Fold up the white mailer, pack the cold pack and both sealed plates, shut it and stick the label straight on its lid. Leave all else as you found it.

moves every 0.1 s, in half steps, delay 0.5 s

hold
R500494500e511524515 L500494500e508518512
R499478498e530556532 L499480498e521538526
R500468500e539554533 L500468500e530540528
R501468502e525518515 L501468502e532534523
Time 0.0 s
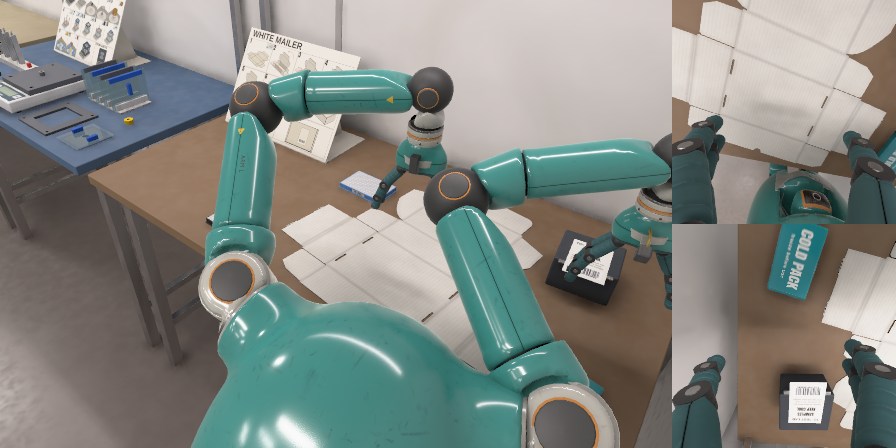C538 R613644398500600500412501548126t500425646i512574647m488574647e541606402 L535640442499600500587500451126t500575645i512426647m488426647e463596456

R501480502e510492502 L500480500e532534516
Re502494499 L500496500e527536512
Le516524506
hold
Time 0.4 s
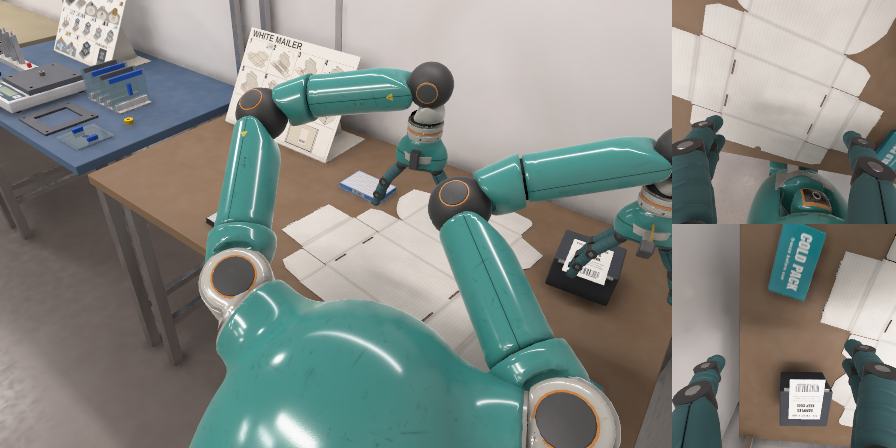C538 R613640398501600499412501548126t500425646i512574647m488574647e546614407 L535636442500600500587500451126t500575645i512426647m488426647e466602460

hold
hold
B499501500
B496504498
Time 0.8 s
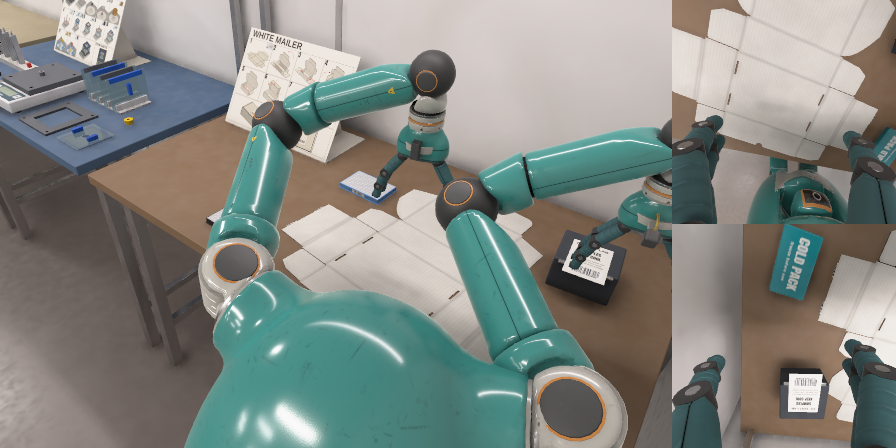C538 R613637398500600499412501548126t500425646i512574647m488574647e547613408 L535633442500600499587500451126t500575645i512426647m488426647e471608463

B492508496
B487514494
B482519492
B477524490
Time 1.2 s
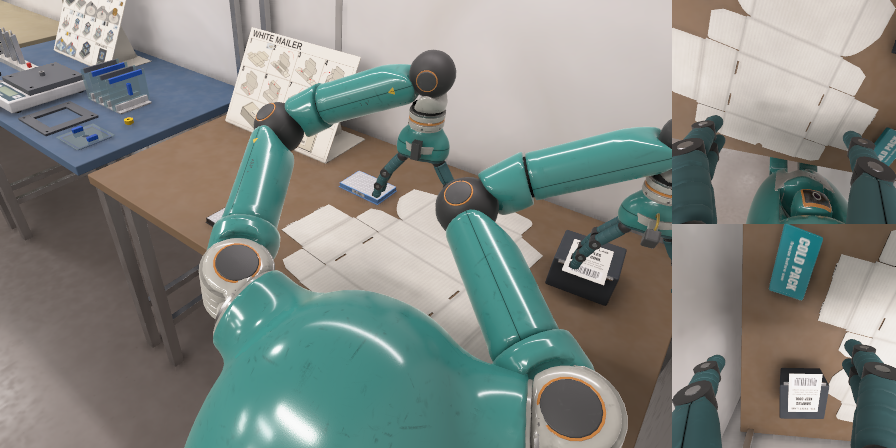C538 R613637398500600500412501548126t500425646i512574647m488574647e547613408 L535633442500600499587500451126t500575645i512426647m488426647e471608463

R497500499 B474527488
B471531486
B469534485
B467536485
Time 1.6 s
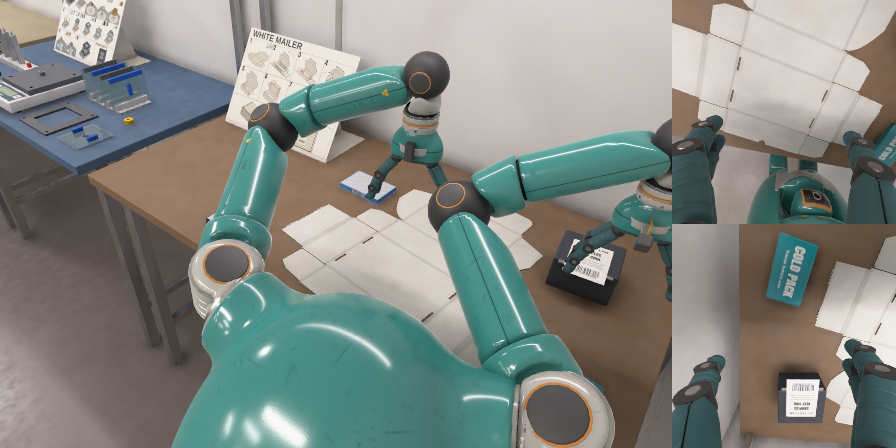C538 R607637394500600500413500549126t500425646i512574647m488574647e541613405 L530633439500600499587500450126t500575645i512426647m488426647e466608462

B465536484
B464537483
B465537483
B466536485
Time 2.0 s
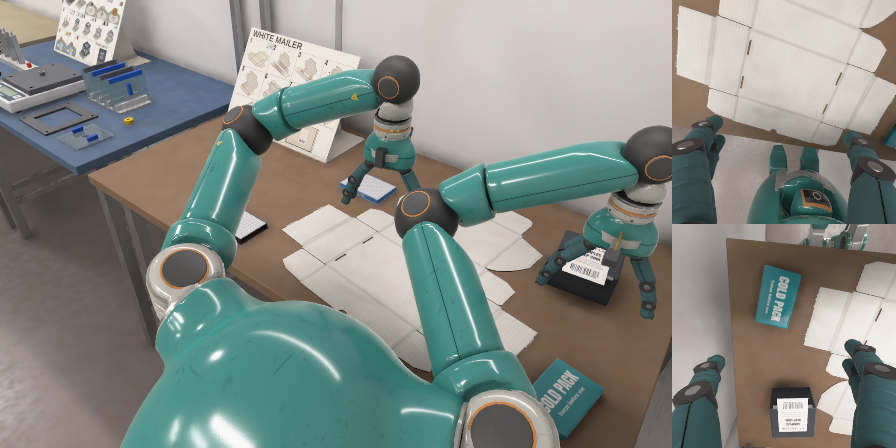C538 R592637385500600500415500553126t500425646i512574647m488574647e526613399 L516633433500600500584500446126t500575645i512426647m488426647e453608458

B468535485
B470533486
B472529487
B475525489
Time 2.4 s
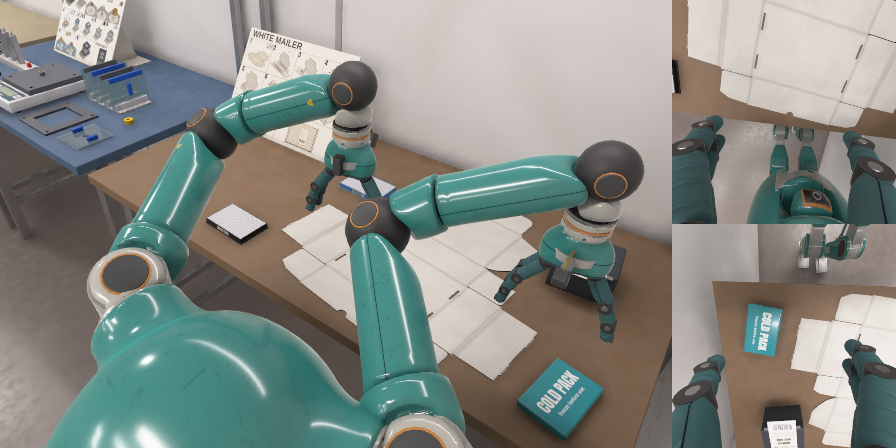C538 R572637375500600500418501557126t500425646i512574647m488574647e508613392 L499633427500600500582500442126t500575645i512426647m488426647e438608455

B480522490
B485517492
B489512495
B493507497
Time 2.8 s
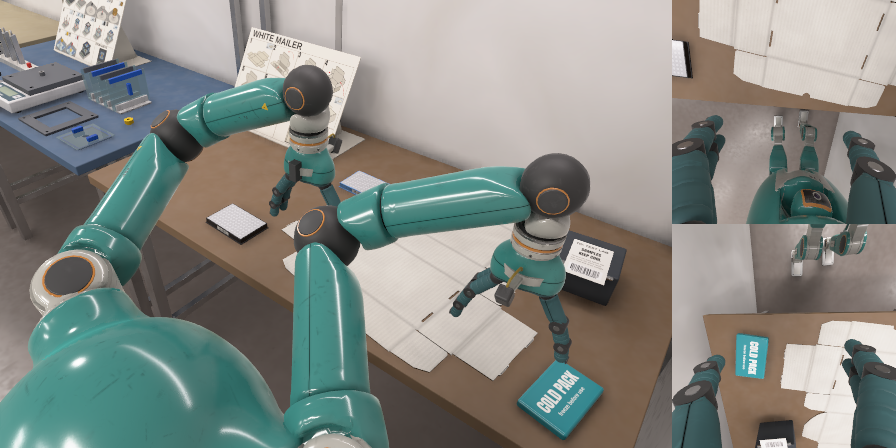C538 R554637368501600500420501560126t500425646i512574647m488574647e491613387 L484633422500600500579500439126t500575645i512426647m488426647e424608453

hold
hold
hold
hold
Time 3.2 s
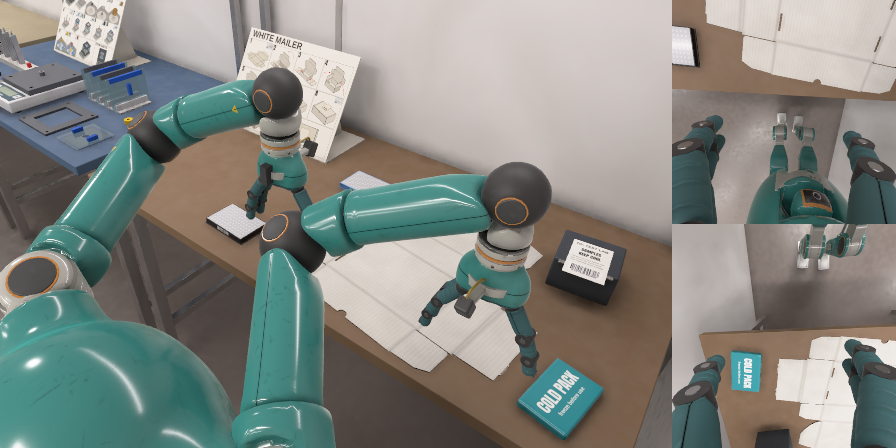C538 R545637364501600500422501562126t500425646i512574647m488574647e482613385 L476633420500600500578500437126t500575645i512426647m488426647e416608452

hold
hold
hold
R504498498499502498500
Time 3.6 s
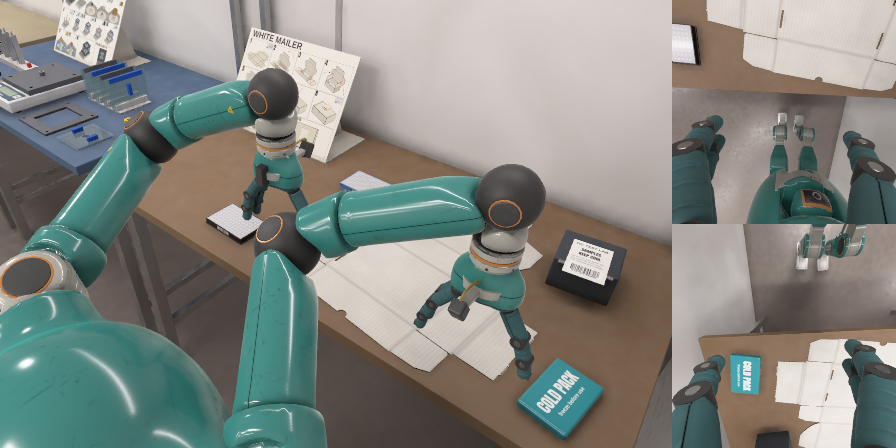C538 R545637363500600500422501563126t500425646i512574647m488574647e481613384 L476633420500600500578500437126t500575645i512426647m488426647e416608452

R505496496499506498500
R507494492498508496500
R511494491499512494500e510508502
R514490487499516492500e514510502
R516488486499518492500e519512502
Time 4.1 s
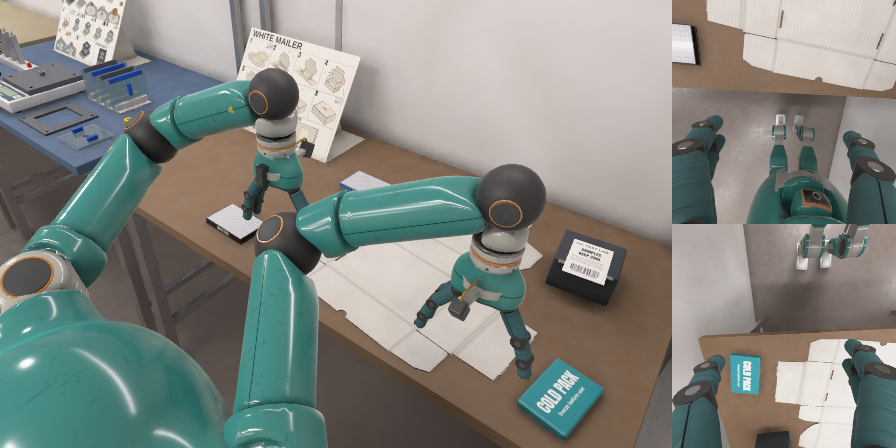C538 R544637363500600499422501563126t500425646i512574647m488574647e481613384 L475633420500600500578500437126t500575645i512426647m488426647e416608452

R519486483498520490500e521512502
R520484480497524488500e519514502
R521482477496526486500e522512501
R522478477495528485500e527514501
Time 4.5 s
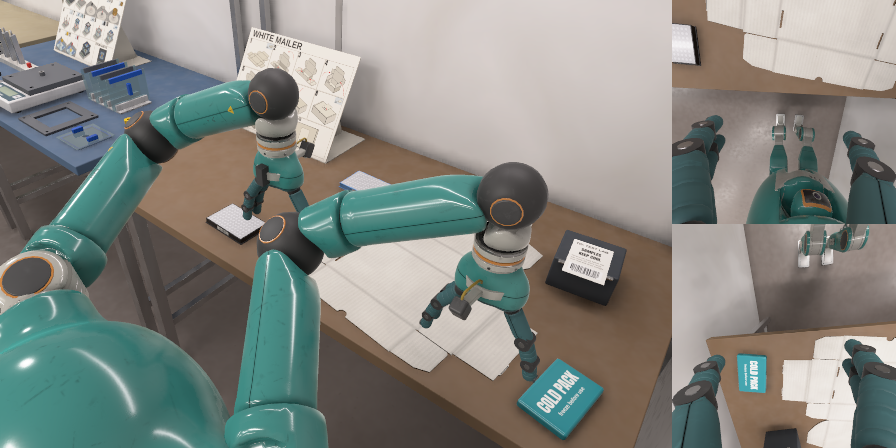C538 R546636361504600499427504568126t500425646i512574647m488574647e483614385 L475633420500600500578500437126t500575645i512426647m488426647e416608452

R523476474494532483500e529518500
R523474472495534480500e529520500
R520472471495536478500e535528499
R519468469494538476500e537530499
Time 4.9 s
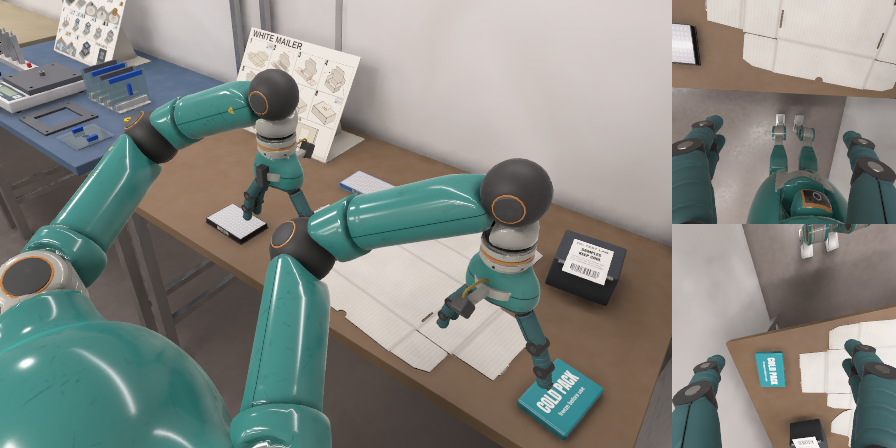C538 R551633357512599495440511579126t500425646i512574647m488574647e488617385 L475633420500600500578500437126t500575645i512426647m488426647e416608452

R519464469495538474500e536528497
R517464470493540470500e533530496
R514464472492542468500e537536494
R509460476492540464500e536536492
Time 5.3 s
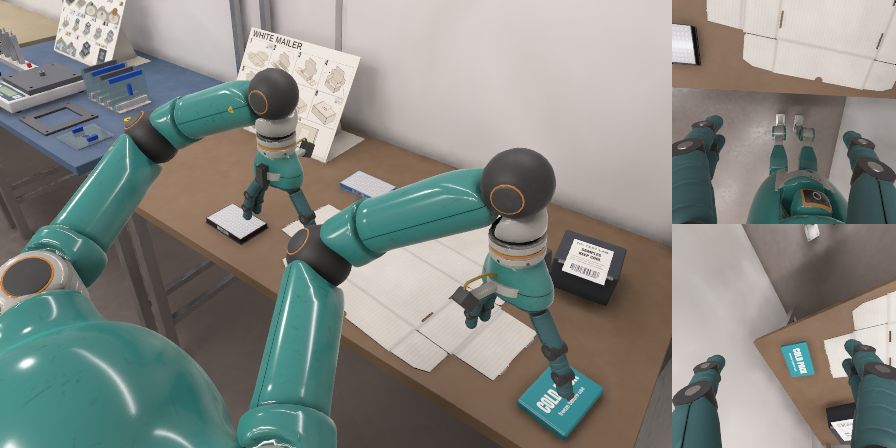C538 R556627352523596488463520591126t500425646i512574647m488574647e495622385 L475633420500600500578500437126t500575645i512426647m488426647e416609452

R503458479492540462500e542542490
R501456482493540459500e543542487
R498456490491538456500e541544484
R494456496490536454500e540546482
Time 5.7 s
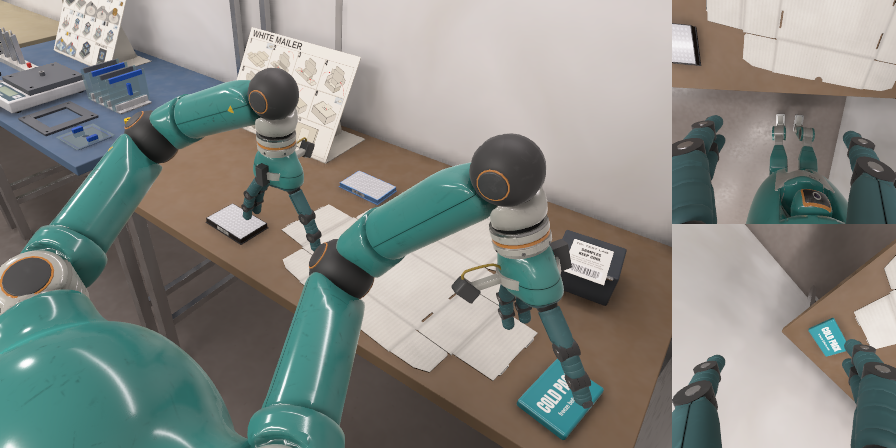C538 R560619345537589474496529596126t500425646i512574647m488574647e503628384 L475633420500600500578500437126t500575645i512426647m488426647e416608452

R488462503488536450500e541552479
R483464512488532449500e539554475
R480466520488528444500e538552472
R476474529487524442500e538556467
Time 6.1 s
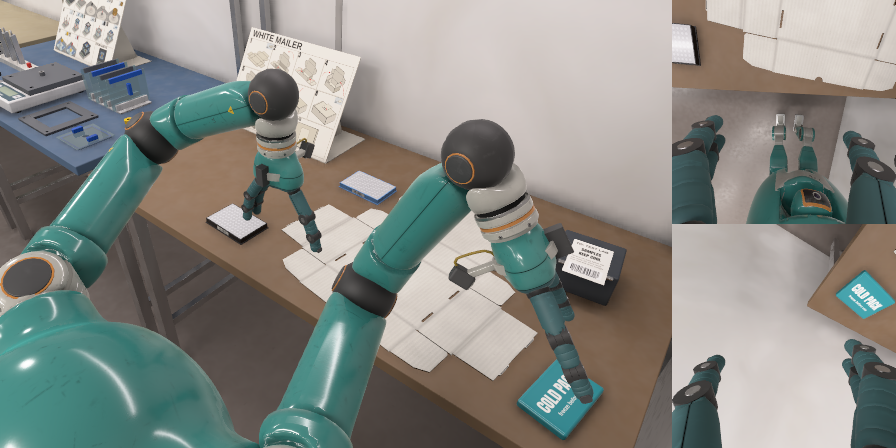C538 R561609340552574457534529590126t500425646i512574647m488574647e511637382 L475633420500600500578500437126t500575645i512426647m488426647e416608452

R473482537482522442500e539558465
R465484538478524442500e541552459
R447484528470538443500e552544450
R424482517461558448500e561526441
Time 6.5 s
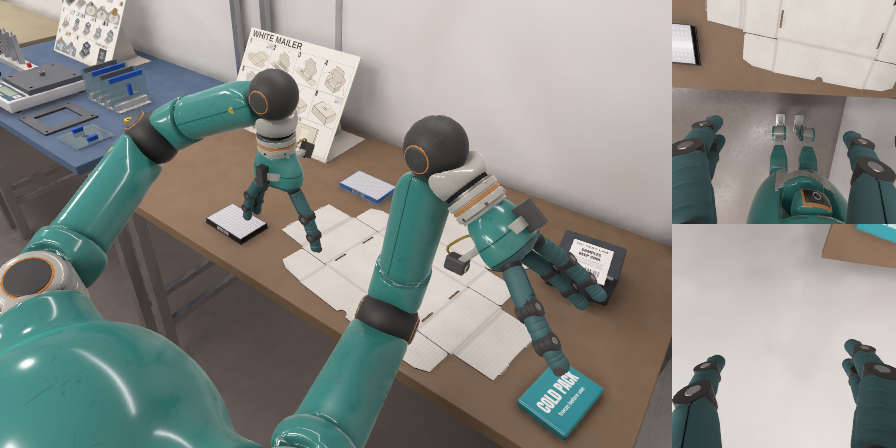C538 R558600341562547437564517575126t500425646i512574647m488574647e520648377 L475633420500600500578500437126t500575645i512426647m488426647e416608452

R407488514460574455500e563512441
R398498522467580460500e558498445
R395518535474580466500e553492447
R397538545478580466500e549490449
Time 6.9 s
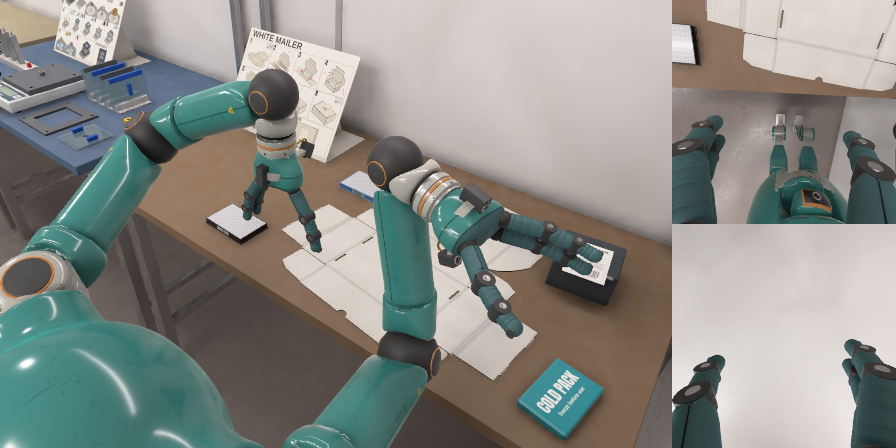C538 R551594348561508421579494561126t500425646i512574647m488574647e529659368 L475633420500600500578500437126t500575645i512426647m488426647e416608452

R406556554485578463500e546488446
R417570560489576457500e544482447
R433578561492574449500e545474440
R456586562492576440500e547466435
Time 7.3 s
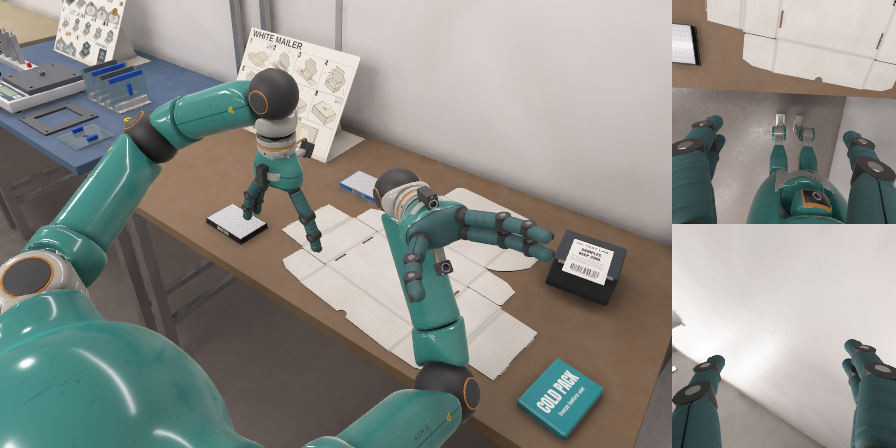C538 R529592353510471405595475517126t500425646i512574647m488574647e542660356 L475633420500600500578500437126t500575645i512426647m488426647e416608452

R480586562494576434500e546458426
R506590566494576433500e543452421
R534592566495576432500e538450419
R564594563497576431500
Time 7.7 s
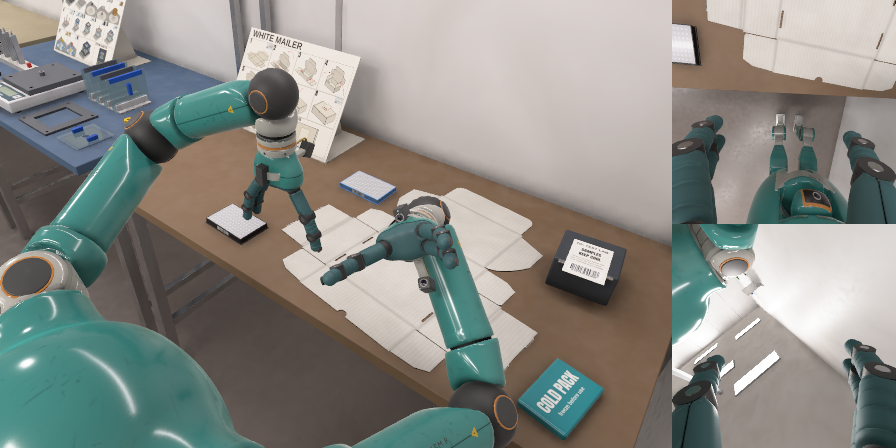C538 R508606365449467421580446472126t500425646i512574647m488574647e552657344 L475633420500600500578500437126t500575645i512426647m488426647e416608452

R593594554497574431500
R619590540495568432500
R640578527498564433500
R645562515501558434500
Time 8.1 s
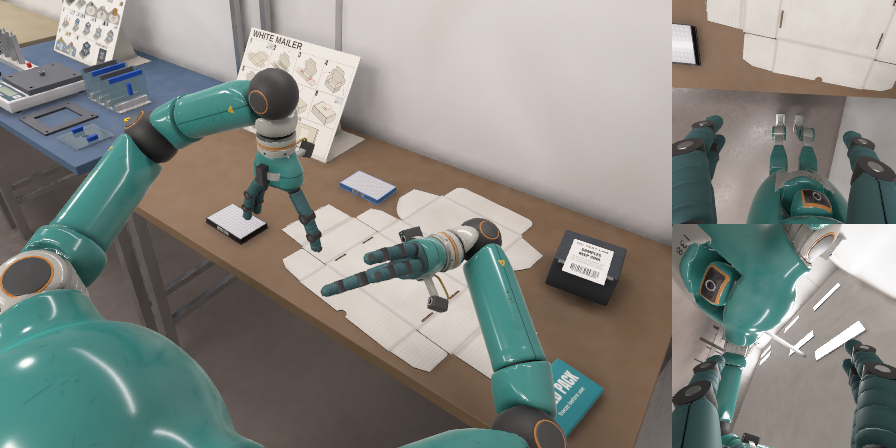C538 R504626380407499463522418447126t500425646i512574647m488574647e561648328 L475633420500600499578500437126t500575645i512426647m488426647e416608452

R634538509504544437500
R602506517509526439500
R556474536515506441500e499472518
R509442558518490443500e497478552
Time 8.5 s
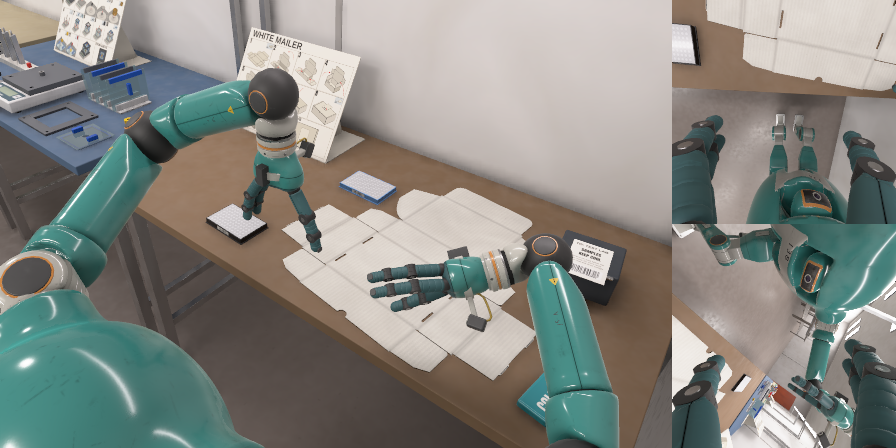C538 R526648392413547512453423456126t500425646i512574647m488574647e565638312 L475633420500600499578500437126t500575645i512426647m488426647e416608452

R472420574521478449500e493476571
R453408576522476451500e488470585
R450410569522478451500e484470580
R460420558519484454500e480468568
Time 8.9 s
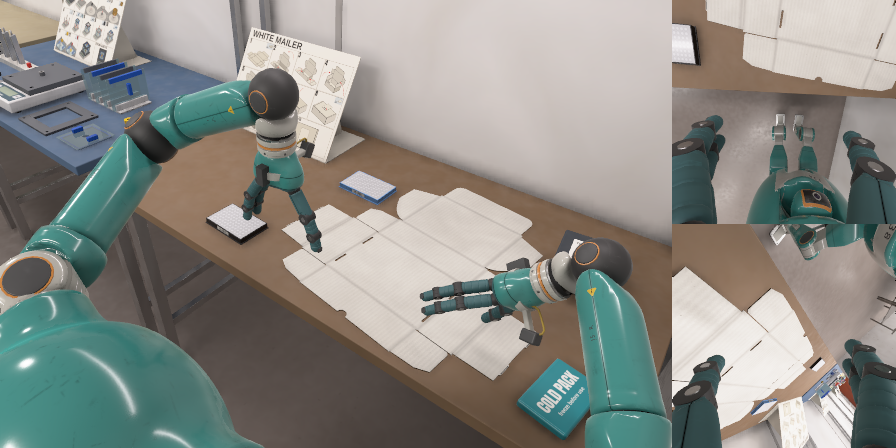C538 R553654396449578536414457471126t500425646i512574647m488574647e565630307 L475633420500600500578500437126t500575645i512426647m488426647e416608452

R481446546513492457500e482472552
R508478536506498460500
R537510523499504463500
R560534510492510464500
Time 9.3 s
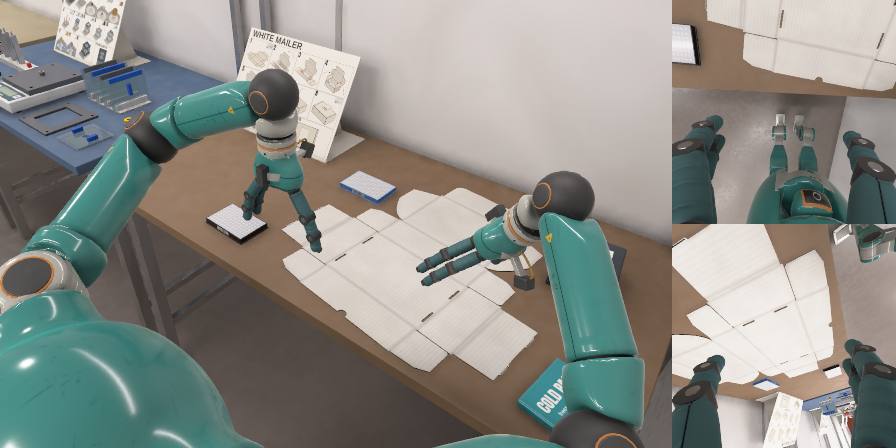C538 R548637412475586544411497454126t500425646i512574647m488574647e563624324 L475634420500600499578500437126t500575645i512426647m488426647e416609452

R570548499489512466500
R573552491489512470500
R569550486487510475500
R561544483487508477500e505502487
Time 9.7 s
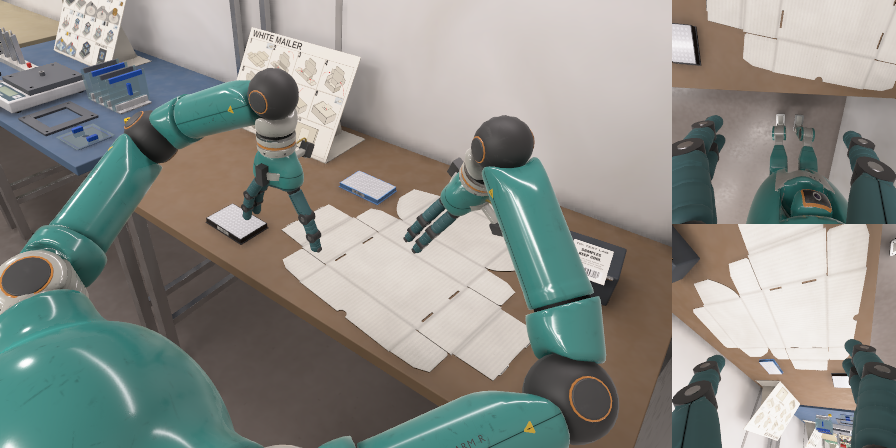C538 R547628421500587550418528451126t500425646i512574647m488574647e559620332 L475633420500600500578500437126t500575645i512426647m488426647e416608452

R552538483488506479500e504498489
R544532485490506483500
R535526486492506486500
R530518489493504490500
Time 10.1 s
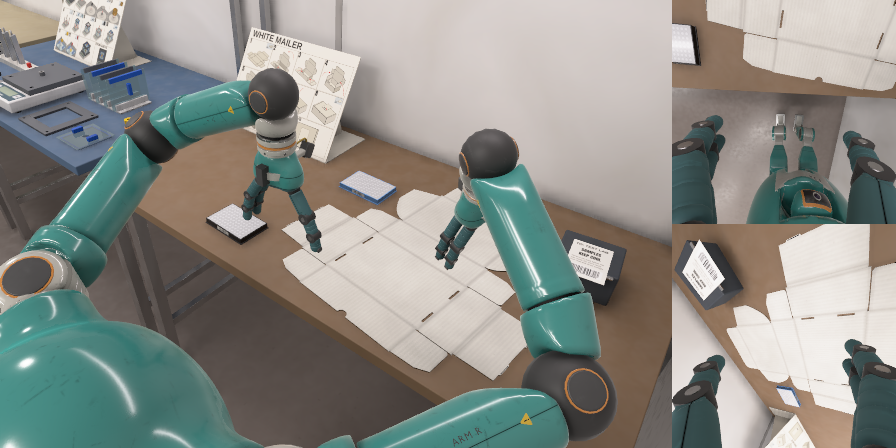C538 R562638420525587542423544454126t500425646i512574647m488574647e560621330 L475633420500600500578500437126t500575645i512426647m488426647e416608452

R522514490494502492500
R513510494
R505504498
R502500499499500498500
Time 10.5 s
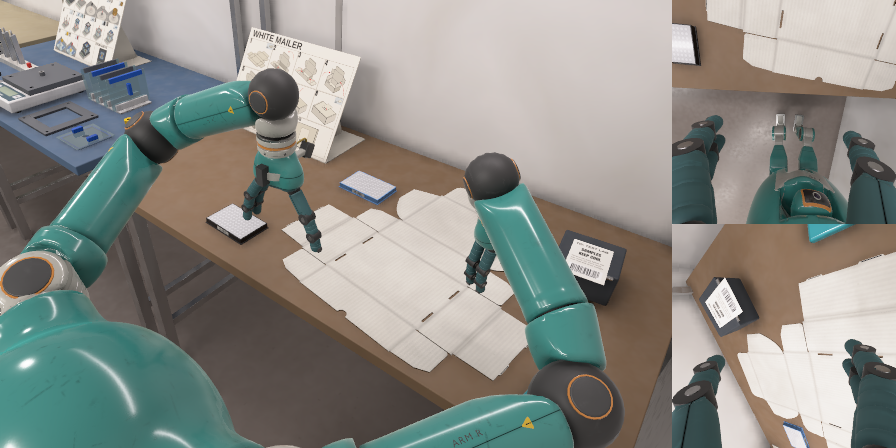C538 R574646417539586533427551454126t500425646i512574647m488574647e561622328 L475633420500600500578500437126t500575645i512426647m488426647e416608452

hold
hold
hold
R509508505t500508500i500492500m500492500 L515510528499490494500t500492500i500509500m500509500e482494504
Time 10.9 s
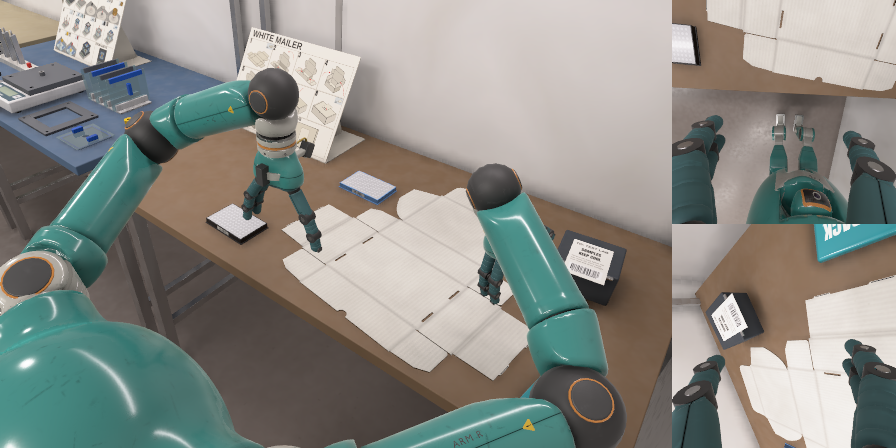C538 R578649415544585530429553453126t500425646i512574647m488574647e561622328 L475633420500600500578500437126t500575645i512426647m488426647e416608452

R517514508t500512500i500488500m500488500 L527518556498480490500t500488500i500512500m500512500e465484505
R520518511t500511500i500489500m500489500 L533522568496478486500t500489500i500511500m500511500e460482505
R518516511t500509499i500490499m500490499 L533520568498478486500t500491499i500511499m500511499e466484502
R520516511t500507500i500489500m500489500 L533520568500476485500t500493500i500511500m500511500e476498504
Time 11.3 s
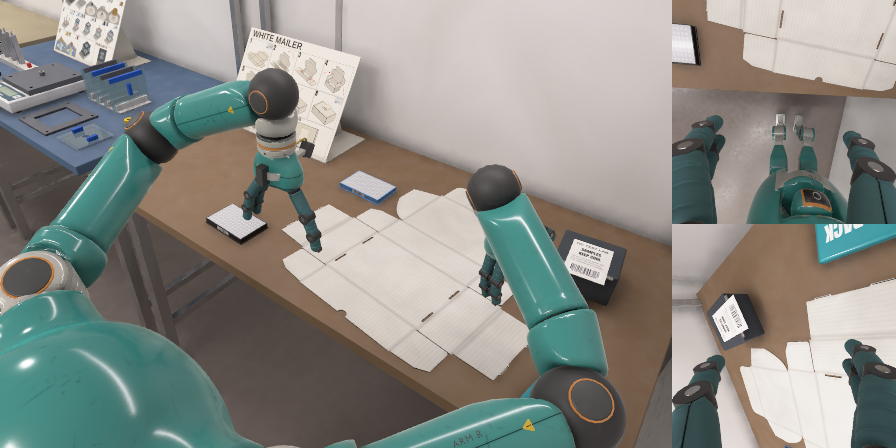C538 R578648415544585529430553453126t500425646i512574647m488574647e561622328 L475633420500600500578500437126t500575645i512426647m488426647e416608452

R520516511t500506500i500489500m500489500 L533520568498476486500t500494500i500511500m500511500
R518516511t500506500i500488500m500488500 L533522568498478486500t500494500i500512500m500512500
R518518510t500507500i500489500m500489500 L531522567498478486500t500493500i500512500m500512500
R519518509t500507500i500489500m500489500 L531522567500478485500t500492500i500512500m500512500
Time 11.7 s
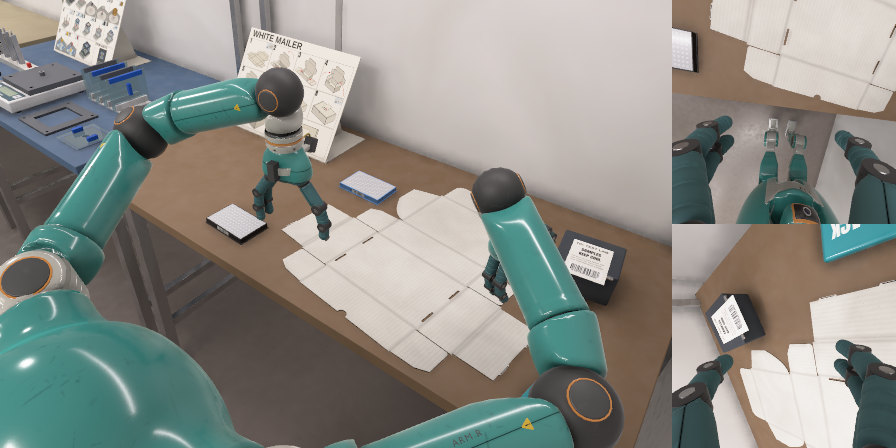C538 R581651417544585529430553453108t500437646i512562647m488562647e561624329 L481637431507600498585493448108t500563646i512438647m488438647e409605453

R518518510t500508500i500495500m500495500 L531522567500476487500t500492500i500505500m500505500
R516518510t500508500i500495500m500495500 L530522566499476487500t500491500i500505500m500505500
R515520509t500509500i500496500m500496500 L531522567498478486500t500491500
R514522507t500504500i500499500m500499500 L531522567498478486500t500501500i500501500m500501500
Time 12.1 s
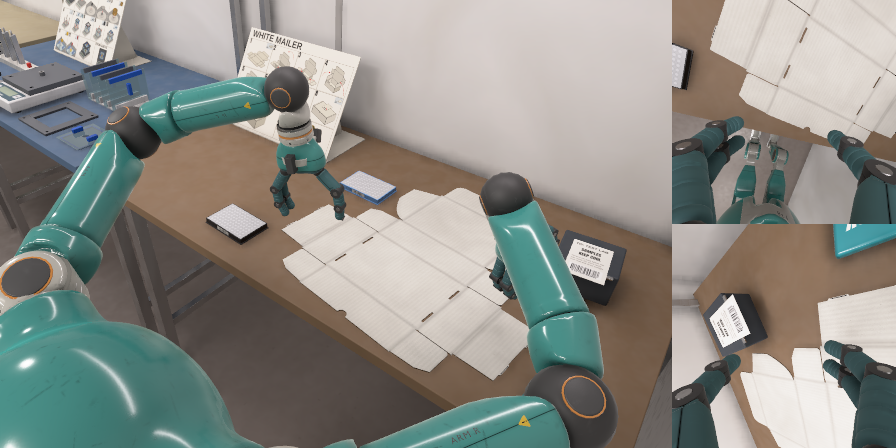C538 R585655419544585529430553453087t500445646i512548647m488548647e561625330 L489642446517598499591483463086t500555646i512452647m488452647e407609454

R513524505500502500500t500505499i500493499m500493499 L529522568498476486500t500494499i500508499m500508499
R511524506t500502500i500499500m500499500 L528522566500476485500t500497500i500501500m500501500
R509524505t500507499i500495499m500495499 L528522566500476487500t500495500
R508526503t500502500i500502500m500502500 L529522568499476487500
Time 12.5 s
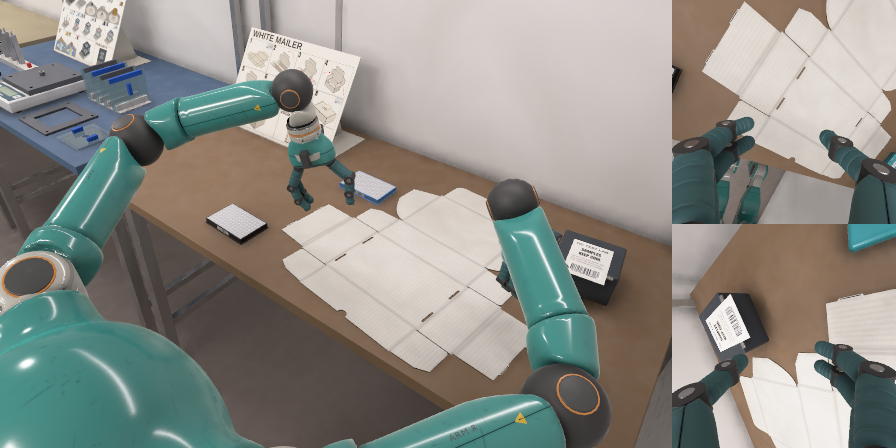C538 R589659422544585529430553453070t500454646i512540647m488540647e561627332 L495646461527596501594474480068t500546646i512460647m488460647e408613456

R505526502 L531522567498478486500
R503526503 L529522568500478485500t500499500
R503526503 L528522566500476485500
R503524501 L524526562498476486500
